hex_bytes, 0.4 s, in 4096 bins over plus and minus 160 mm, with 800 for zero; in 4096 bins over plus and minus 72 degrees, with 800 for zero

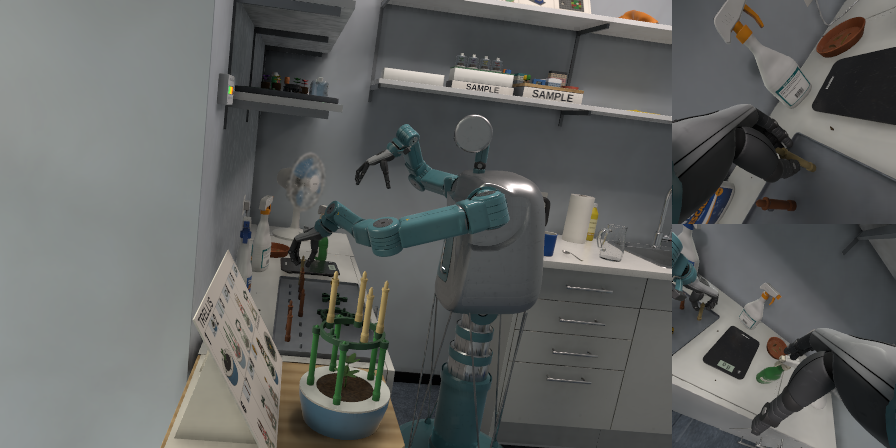R 175 259 2098, 0 100 0, -100 0 9, 96, tips 15 -12 123, 21 106 124, 4 106 125. L -50 521 1823, -3 100 1, 93 3 -36, 20, tips 15 -29 124, 22 -65 125, 4 -64 125. Base. Camera 607, 2 20 98, 99 -12 0

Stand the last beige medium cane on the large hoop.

8008008008008008000008008008008008008008008008007F08097F6800800800C92800800800800800800800800800800800800
